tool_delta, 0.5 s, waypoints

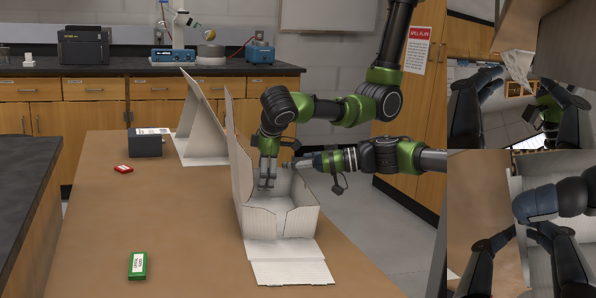R 118 424 1092, -6 100 0, 7 0 -100, 5, tips 0 -9 144, 12 13 145, -12 13 146. L 209 368 1107, -56 30 77, -81 0 -59, 62, tips 0 41 146, 12 -38 147, -12 -37 147. Base. Camera 464, 1 29 96, 100 -3 0

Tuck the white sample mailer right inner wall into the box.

R500500502500500500495t500507497i500497499m500494498 L523501503500500500498t500498500i500501500 B500500499
